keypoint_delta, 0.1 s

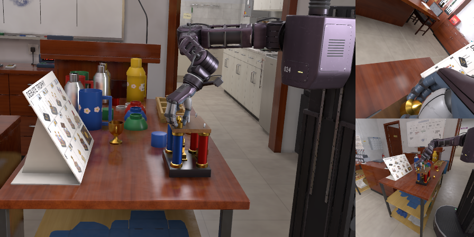R 19 316 1259, 0 100 0, -83 0 -56, 19, tips 13 23 105, 19 54 105, 5 55 105, -8 34 48, -18 35 43. Base. Camera 1245, 1 23 97, 100 -5 0

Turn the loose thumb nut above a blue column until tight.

R500500499498501513502501491t500497500i500504500m500504500r500499500l501499500 B500500500
